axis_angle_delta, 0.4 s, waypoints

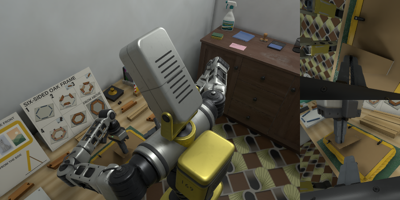R 298 -92 110, 45 74 -50, 86 -52 0, 0. L 335 24 76, -42 -2 -91, 91 4 -42, 5. Base. Camera -233 399 1014, 52 -52 -67, -72 -69 -3

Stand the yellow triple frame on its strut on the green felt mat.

right position: -3.7 4.6 -4.2; rotation: -0.11 0.05 -0.99 10.5
left position: 0.3 0.0 0.5; rotation: 0.00 1.00 0.00 3.1; gripper: 0.0
base: 0.0 0.0 0.0
